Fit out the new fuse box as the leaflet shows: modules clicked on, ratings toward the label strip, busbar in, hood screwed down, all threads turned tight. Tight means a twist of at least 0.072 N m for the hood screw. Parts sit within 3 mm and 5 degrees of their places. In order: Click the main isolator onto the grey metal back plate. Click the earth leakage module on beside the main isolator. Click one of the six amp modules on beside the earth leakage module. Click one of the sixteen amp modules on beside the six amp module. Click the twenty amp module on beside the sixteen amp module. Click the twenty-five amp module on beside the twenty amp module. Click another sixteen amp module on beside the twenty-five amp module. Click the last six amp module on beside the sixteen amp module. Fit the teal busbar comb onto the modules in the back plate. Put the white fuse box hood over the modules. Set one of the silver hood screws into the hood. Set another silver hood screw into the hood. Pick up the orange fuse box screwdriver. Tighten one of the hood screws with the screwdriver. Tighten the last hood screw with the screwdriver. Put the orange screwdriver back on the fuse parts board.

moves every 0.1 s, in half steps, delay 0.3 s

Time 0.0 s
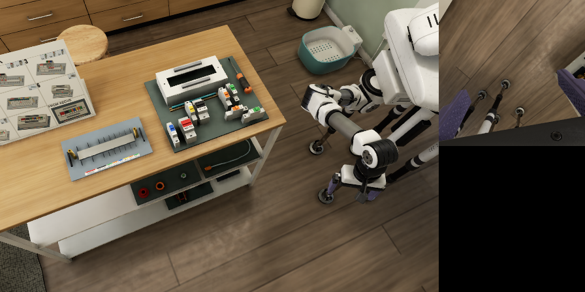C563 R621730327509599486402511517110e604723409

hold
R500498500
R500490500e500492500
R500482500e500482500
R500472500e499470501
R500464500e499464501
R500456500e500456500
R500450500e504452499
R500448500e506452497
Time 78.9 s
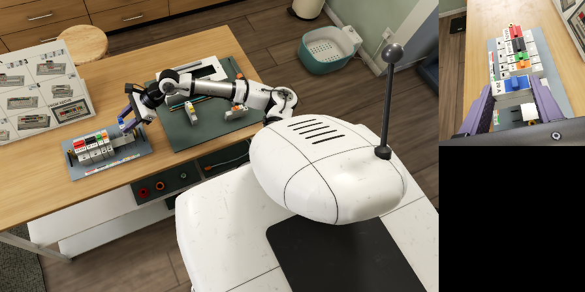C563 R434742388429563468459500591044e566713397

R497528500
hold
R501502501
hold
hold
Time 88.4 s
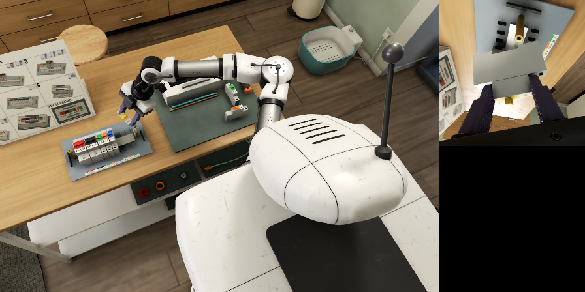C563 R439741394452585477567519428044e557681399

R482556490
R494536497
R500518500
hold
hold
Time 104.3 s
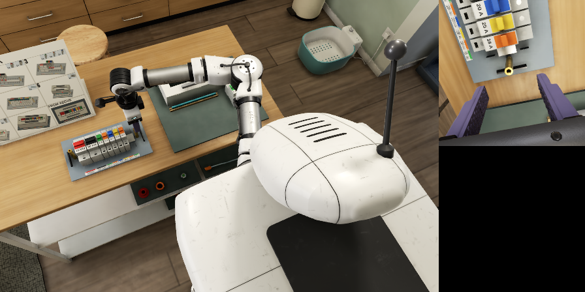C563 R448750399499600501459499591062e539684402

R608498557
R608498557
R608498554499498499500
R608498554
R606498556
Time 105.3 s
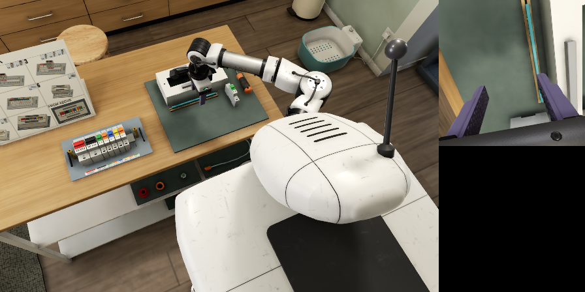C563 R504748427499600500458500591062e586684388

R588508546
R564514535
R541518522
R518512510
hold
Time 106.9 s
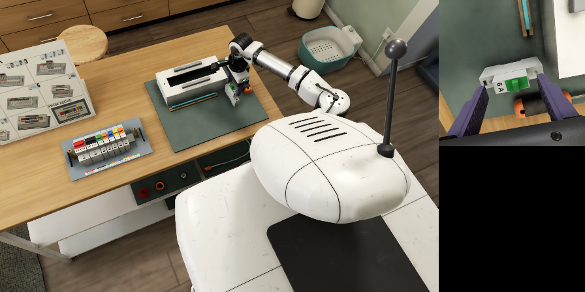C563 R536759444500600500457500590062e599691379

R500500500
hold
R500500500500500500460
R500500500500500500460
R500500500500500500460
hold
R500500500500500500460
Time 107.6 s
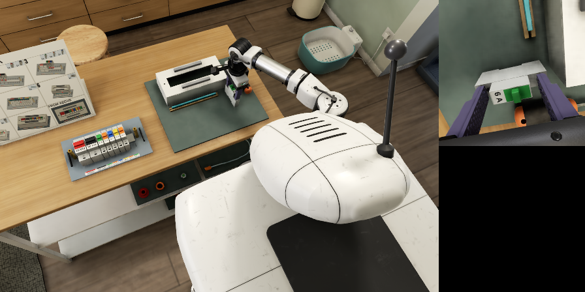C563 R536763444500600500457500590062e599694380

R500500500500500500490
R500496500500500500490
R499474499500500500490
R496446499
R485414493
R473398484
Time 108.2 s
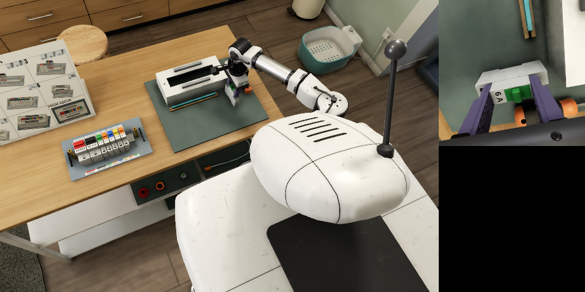C563 R536763444500600500457500590044e599694380

R451398475
R431412463
R412436454500500500500
R401458449
R395480446
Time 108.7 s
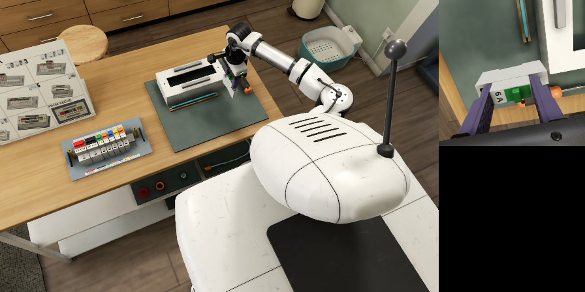C563 R530742441500600501457499590044e597683380

R394492444
R392498443
R392500443500502500500
R392500443
R392500443
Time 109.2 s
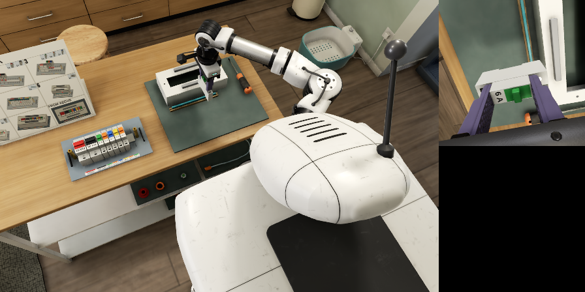C563 R505732428500600501457500590044e586676387

R392500443
R392500443
R392498443
R392500443
R392504443
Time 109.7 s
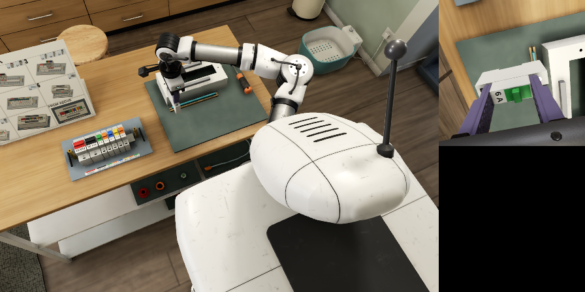C563 R477733413500600500458500591044e566673395

R396516444501502501500
R412544452
R431574463
R461594479499500501500
R482596493
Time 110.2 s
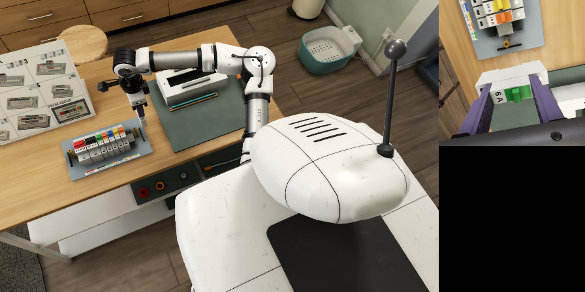C563 R449734398500600500458500591044e540672400

R496578499
R499552499
R500526500
hold
hold
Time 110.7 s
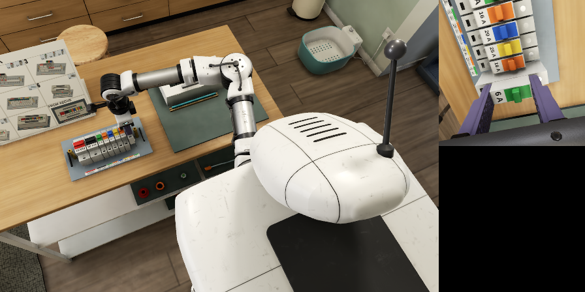C563 R439755393500600500459500591044e528683401

hold
hold
R500504500
R499510499
R499512499
R499510499
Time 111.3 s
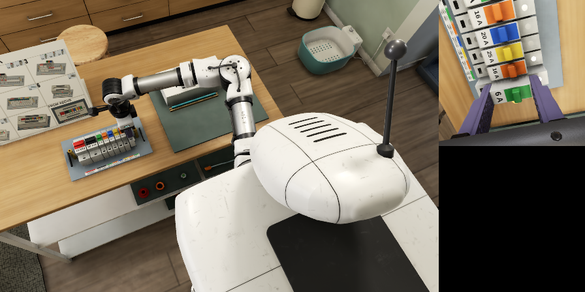C563 R439758393499600500459500591044e528685402

R500512500
R500516500
R500512500
hold
hold
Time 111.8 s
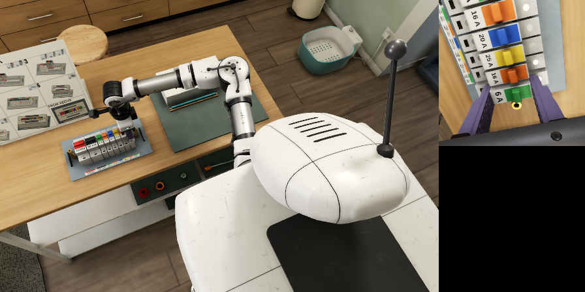C563 R439762393499600500459500591044e528686402

R500508500
R500516500
R500522500
R500528500
R500528500
hold
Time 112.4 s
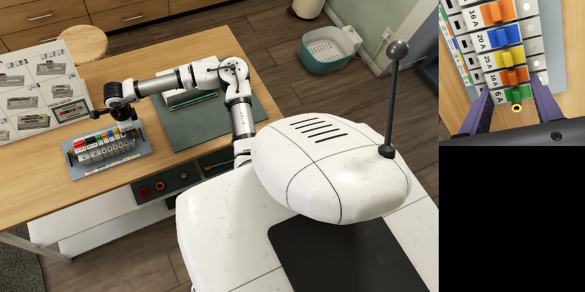C563 R439763393499600500459499591044e528687402

R500520500
R500510500
R500502500
R500498500
hold
hold
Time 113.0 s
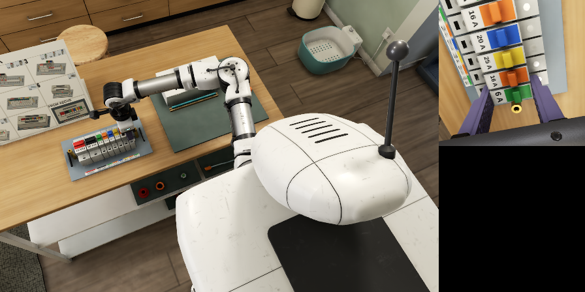C563 R439763393499600500459500591044e527687402

R500498500500500500510
R500498500500500500509
hold
hold
hold
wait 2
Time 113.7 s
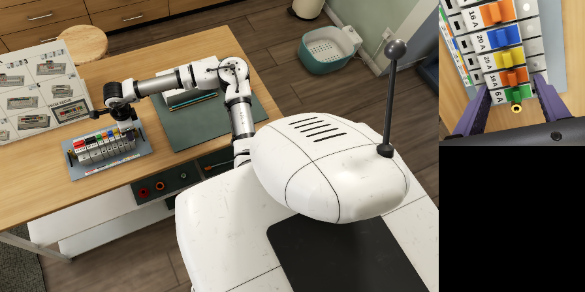C563 R439763393499600500459500591054e528687402

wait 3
R506478503
R515454510
R540440530
R564446549
R582460562
R592476567
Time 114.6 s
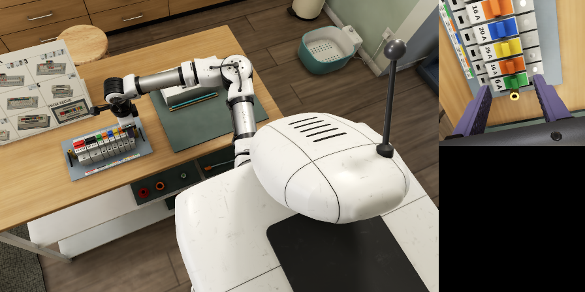C563 R441757395499600500459499591053e529684402

R595490570499502499500
R595496570
R593500568
R593500568
R595502570500502500500
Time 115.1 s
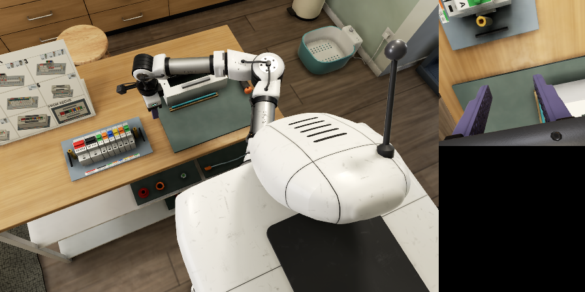C563 R463749411499600500460500591053e551679400

R592504570
R586510564e555518483
R575514555e544518485
R554518539
R534520523
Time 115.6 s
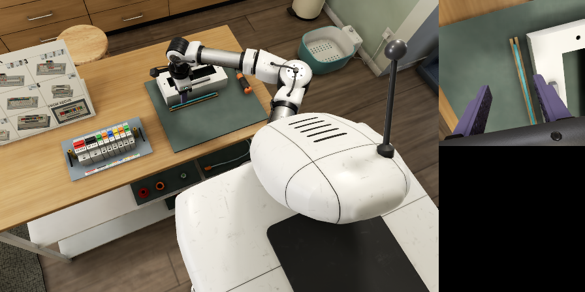C563 R487749429499600500460500592053e570680396

R514514512
hold
R500500500
hold
R500500500500500500460
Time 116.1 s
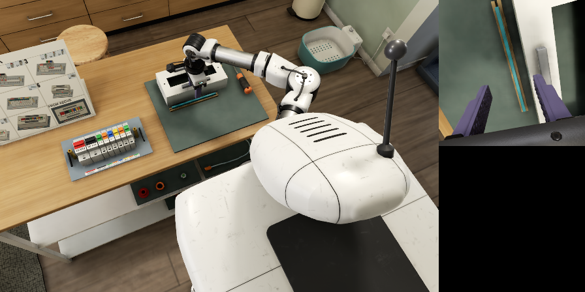C563 R498753436499600500460500592053e577684393

hold
hold
hold
hold
hold
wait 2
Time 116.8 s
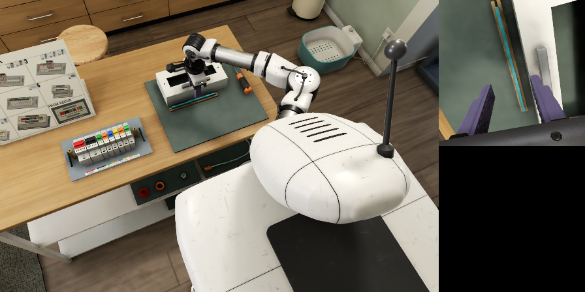C563 R498753436499600500460500592039e577684393

R500504500
R500522500500498500500
R499546501
R499562501500498500500
R500566500
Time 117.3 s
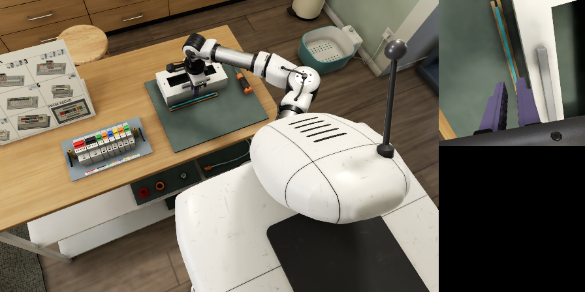C563 R498754436499600500460500592013e577684393

R500560500
R500548500
R500528500
hold
hold
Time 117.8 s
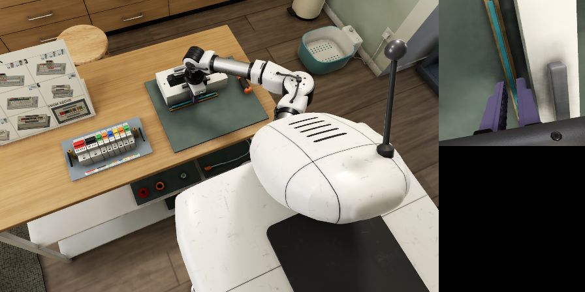C563 R497769436499600500459500591013e576691395

hold
R500500500500500500487
hold
hold
hold
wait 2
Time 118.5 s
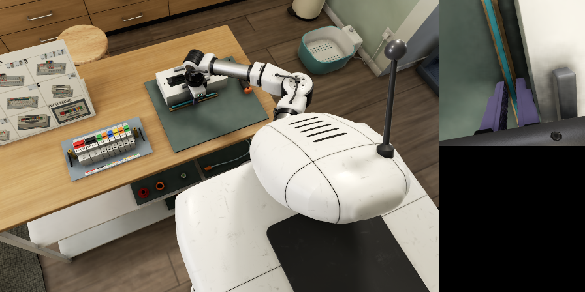C563 R498771436499600500459500591006e576693395

R499486499
R497462497
R490434490
R478412480
R458410465
R437422449
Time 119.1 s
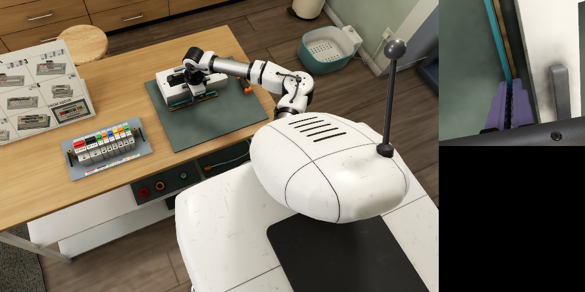C563 R497767436499600500459500591005e576691395

R425444436
R415464429
R411482425
R410494423
R410500423
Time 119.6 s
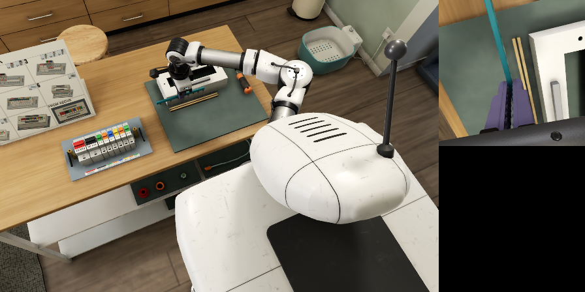C563 R483748424500600500459500591005e570680395

R410500423
R410500423
R410500423
R410500423
R411502425
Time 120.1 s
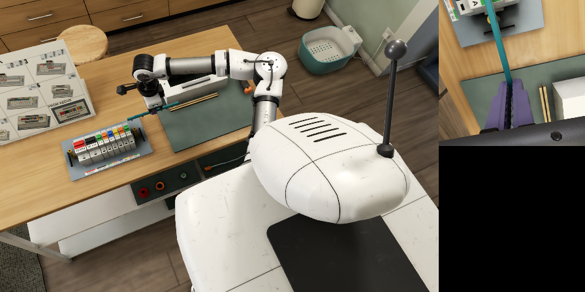C563 R460746404500600500459500591005e552677400

R411508425
R409516426
R416528433
R429542446
R448548464
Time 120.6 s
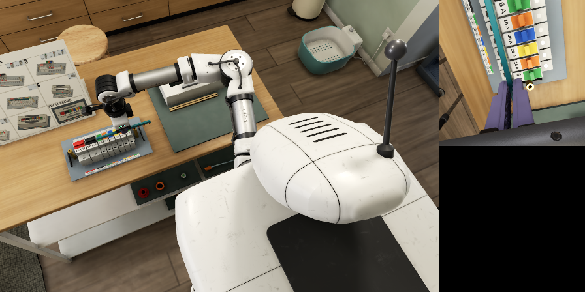C563 R436747385500600499459500591005e528678400

R472546482
R487532496
R497514500501500501500
R500502500
hold
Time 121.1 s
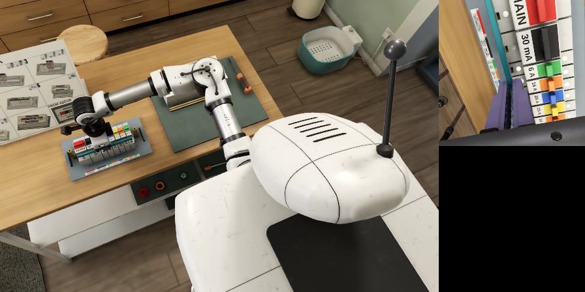C563 R422758375500600499459501591005e509683397

hold
R500504503
R500508503
R499510501
R500508500
R500508500
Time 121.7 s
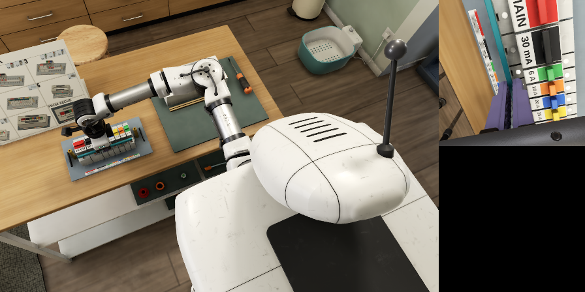C563 R422759375499600500459500591005e509684397

R500506500
R500504500
hold
hold
hold
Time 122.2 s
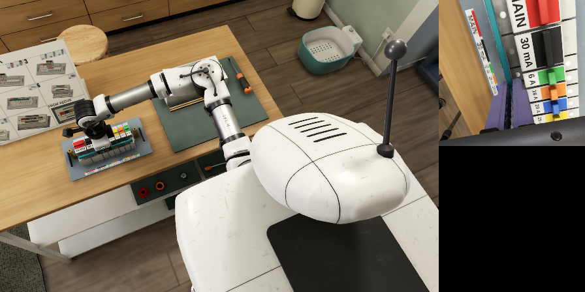C563 R422761375499600500459500591005e509686397

R500504500
R500508500
R500510500
R500508500
hold
hold
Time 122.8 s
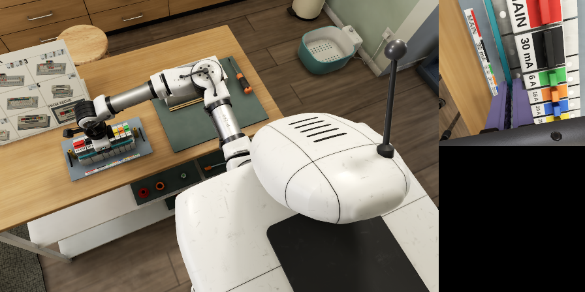C563 R422762375499600500459500591005e508686397

R500500500
hold
hold
hold
R500500500500500500510
R500500500500500500505
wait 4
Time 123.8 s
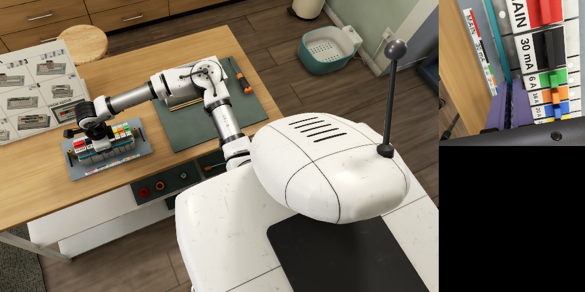C563 R422763375499600500459500591005e508686397

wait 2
R500490500
R501480499
R501468499
R500464500
R499474501
R500490500
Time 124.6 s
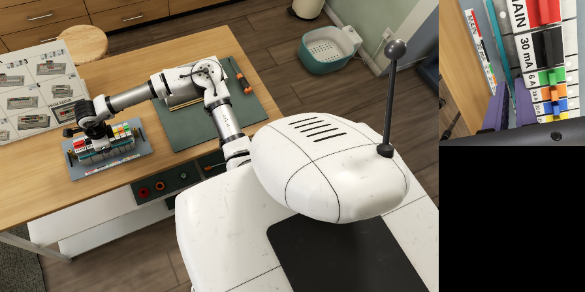C563 R422761375499600500459500591010e509685397

hold
hold
R511482514500500500540
R526466533500500500540
R550462560500500500540
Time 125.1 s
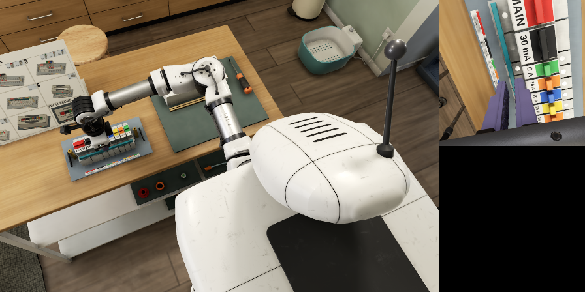C563 R422756375499600500459500591010e509683397

R569470581499500499540
R580480592499500499540
R582486593500500500540
R580492595500500500540
R582494596500500500540
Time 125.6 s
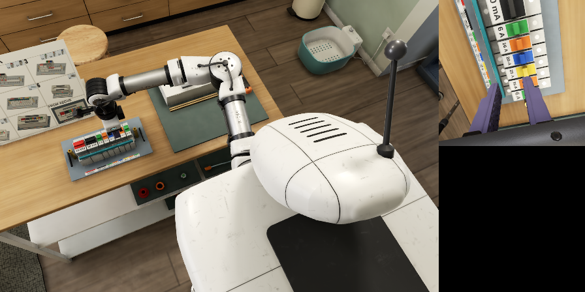C563 R434749388499600500459500591035e521679400

R582494596500500500540
R582494596501500499539
R583494595
R583494595
R582494596500500500500
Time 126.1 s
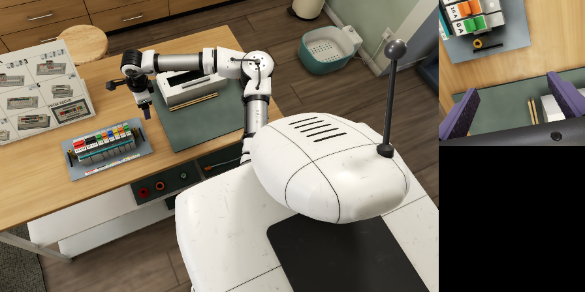C563 R455746413499600500459500591093e543678401

R580494595
R580494595
R582496593
R578500589
R568506579
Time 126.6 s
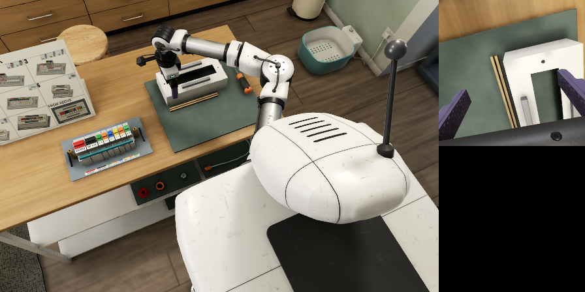C563 R476745437499600500459500591110e557680399

R550512560
R532516539
R515510519
hold
R500500500
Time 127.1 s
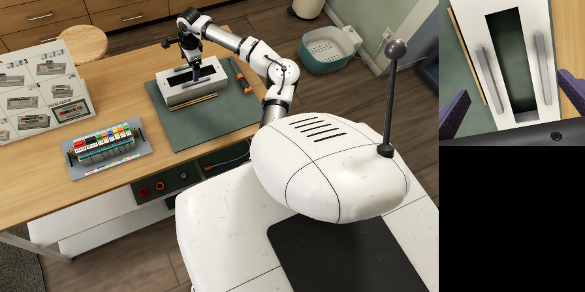C563 R493746457499600500459500591110e562682399

hold
R500504500
R500524500
R501546501
R501556501
R501548501
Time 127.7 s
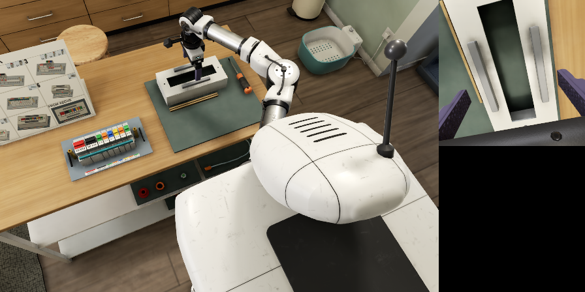C563 R494747458499600500459499591110e562683399

R499528499
R500510500
hold
hold
R500500500500500500460
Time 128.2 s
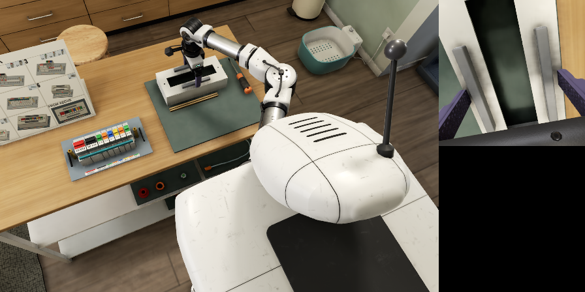C563 R494758459499600500459499591110e562689399

R500500500500500500460
R500500500500500500460
R500500500500500500460
R500500500500500500490
R500500500500500500490
R500496500500500500490
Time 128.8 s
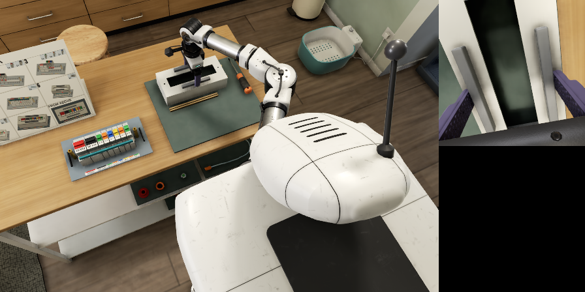C563 R494758459499600500459499591098e562689399

R499472499
R494442494
R482412481
R464400465
R444410445
R429430429
R417458419
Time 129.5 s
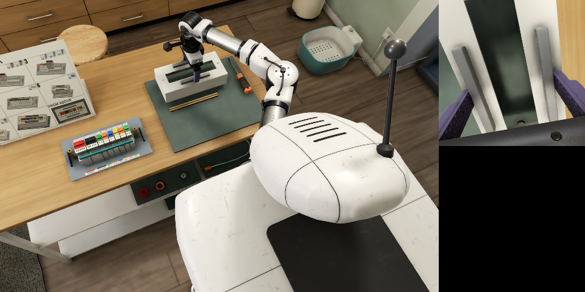C563 R493748457499600500459499591098e562684399

R412478415
R411492413
R411496411
R411498411
R410498412
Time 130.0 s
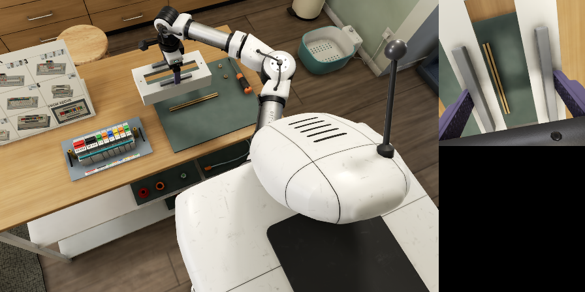C563 R475733439500600501459499591098e556674398

R410498412
R411498411
R411498411
R410498412
R410500412
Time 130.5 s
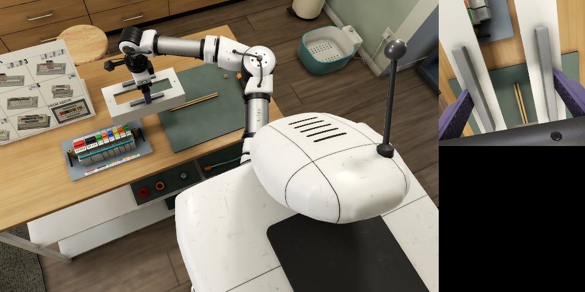C563 R451733416500600500459500591098e541672400

R413502412
R418518418
R429540429
R456570457
R482586481
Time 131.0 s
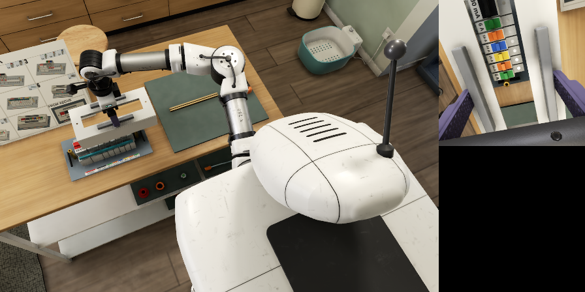C563 R428733394500600500459500591098e519671397

R499578499
R501554501
R501526501
R501508499
hold
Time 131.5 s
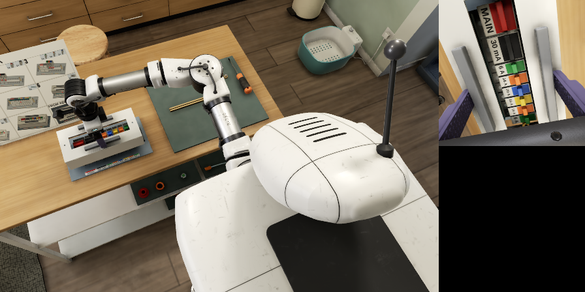C563 R418750384500600500459500591098e507679396

hold
R500506500
R500512500
R500514500
R500510500
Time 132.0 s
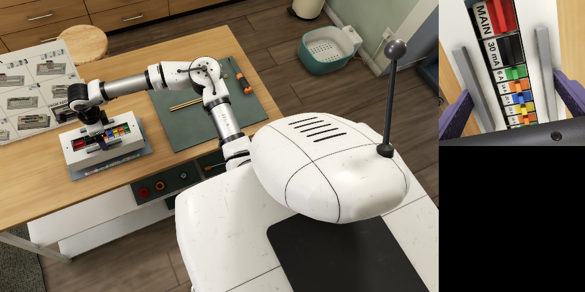C563 R418753384499600500459500591098e507681396

R501508501
R501508501
R501512501
R500514500
hold
